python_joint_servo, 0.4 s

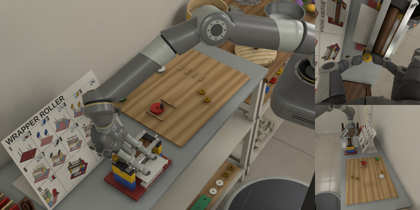R joints -33 66 23 57 -47 79 -155, 561 474 140, -6 -10 -99, -99 -13 7, 25, tips 0 -25 158, 30 125 157, 0 23 160, -30 125 157. Torso joints 913. Base. Camera -48 1265 1397, 34 -61 -71, -88 -47 -2
arm.servo_j([-0.584, 1.160, 0.396, 1.001, -0.825, 1.383, -2.698])
arm.gripper.move(0.025)
arm.move_thumb(0.000, -0.025, 0.158)
arm.move_index(0.030, 0.125, 0.157)
arm.move_middle(0.000, 0.023, 0.160)
arm.move_ring(-0.030, 0.125, 0.157)
torso.move(0.913)
base.move(0.000, 0.000, 0.000)

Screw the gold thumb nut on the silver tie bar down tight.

arm.servo_j([-0.585, 1.161, 0.393, 0.996, -0.818, 1.386, -2.673])
arm.gripper.move(0.014)
arm.move_thumb(0.000, -0.020, 0.158)
arm.move_index(0.030, 0.126, 0.157)
arm.move_middle(0.000, 0.016, 0.160)
